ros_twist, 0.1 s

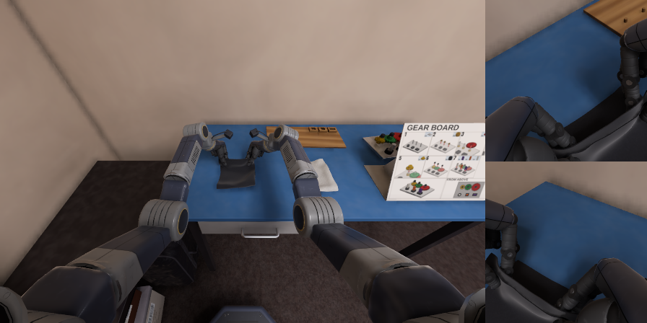R 692 -24 883, -22 42 -88, 97 21 -15, 0, tips 15 36 125, 24 49 125, 6 51 127, -11 43 56, -22 42 51. L 692 81 879, -20 -24 -95, -98 12 18, 0, tips 16 -37 125, 24 -49 125, 7 -49 126, -10 -43 56, -22 -42 51. Base. Head 0 46. Camera 116 0 1478, 69 0 -72, 0 -100 0

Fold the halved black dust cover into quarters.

right_twist: {linear: {x: 0.045, y: -0.002, z: -0.020}, angular: {x: 0.00, y: 0.00, z: 0.00}}
right_gripper: {position: 0.000}
right_thumb: {thumb_x: 0.000, thumb_y: 0.000, thumb_z: 0.000}
right_index: {index_x: 0.000, index_y: 0.000, index_z: 0.000}
right_middle: {middle_x: 0.000, middle_y: 0.000, middle_z: 0.000}
right_ring: {ring_x: 0.000, ring_y: 0.000, ring_z: 0.000}
right_little: {little_x: 0.000, little_y: 0.000, little_z: 0.000}
left_twist: {linear: {x: 0.031, y: 0.000, z: -0.026}, angular: {x: 0.00, y: 0.00, z: 0.00}}
left_gripper: {position: 0.000}
left_thumb: {thumb_x: 0.000, thumb_y: 0.000, thumb_z: 0.000}
left_index: {index_x: 0.000, index_y: 0.000, index_z: 0.000}
left_middle: {middle_x: 0.000, middle_y: 0.000, middle_z: 0.000}
left_ring: {ring_x: 0.000, ring_y: 0.000, ring_z: 0.000}
left_little: {little_x: 0.000, little_y: 0.000, little_z: 0.000}
cmd_vel: {linear: {x: 0.000, y: 0.000}, angular: {z: 0.00}}
head: {pan: 0.00, tilt: 0.00}
